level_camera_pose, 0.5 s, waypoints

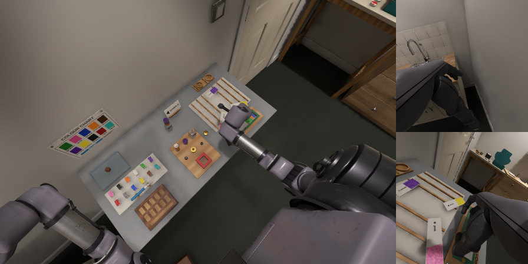R 190 817 406, -12 99 7, 70 4 72, 29, tips 15 17 108, 24 77 110, 5 44 74, -11 40 66, -27 37 59. L -526 552 -87, -38 91 18, 61 10 79, 96, tips 15 12 123, 26 -105 124, 5 -106 125, -16 -106 122, -40 -102 103. Base. Camera 887, 0 93 36, 100 0 0
R548704352488599507570504572029t500500500i500500500m500500500r500500500l500500500 L369638228462591518561510579096t500500500i500500500m500500500r500500500l500500500 B500500500

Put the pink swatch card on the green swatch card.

R539707348496598518599501513029t500499500m500499499r500500499l500501499
